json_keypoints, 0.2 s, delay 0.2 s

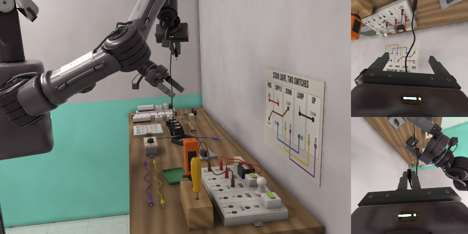R 602 24 481, 37 64 -67, -86 50 0, 11. L 608 58 325, 60 -50 -62, 64 77 0, 110. Base. Camera 107 -1182 546, 36 90 -23, 92 -38 -5
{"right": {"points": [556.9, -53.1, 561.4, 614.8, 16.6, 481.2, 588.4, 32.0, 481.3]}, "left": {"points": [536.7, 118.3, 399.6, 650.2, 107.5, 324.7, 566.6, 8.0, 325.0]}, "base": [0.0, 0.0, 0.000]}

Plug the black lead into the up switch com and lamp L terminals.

{"right": {"points": [555.4, -53.3, 562.2, 608.8, 19.1, 482.2, 591.3, 29.2, 482.3]}, "left": {"points": [563.1, 114.0, 397.4, 655.7, 77.9, 323.1, 615.1, 29.7, 322.7]}}
